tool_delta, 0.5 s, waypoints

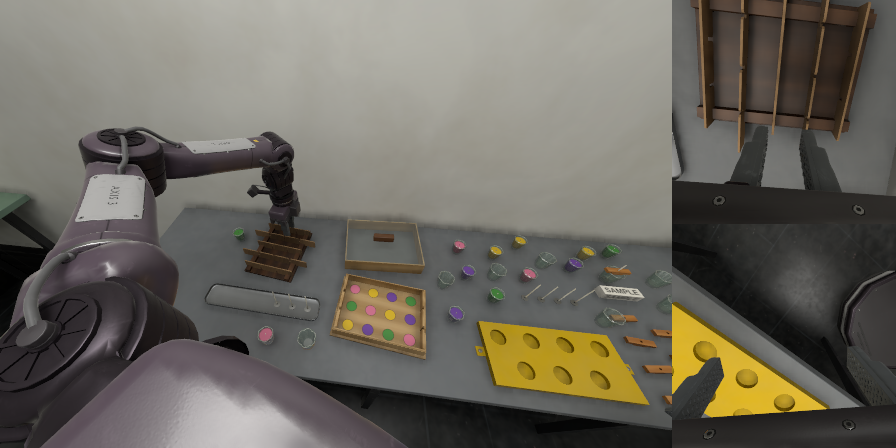R 563 549 14, 0 100 0, -80 0 -59, 110. L -155 586 535, 0 100 0, 24 0 97, 28. Base. Head 32 46. Camera 1565, 0 73 69, 100 0 0

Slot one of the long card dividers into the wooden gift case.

R500500500500500500500 L500500500500500500500 B535528506
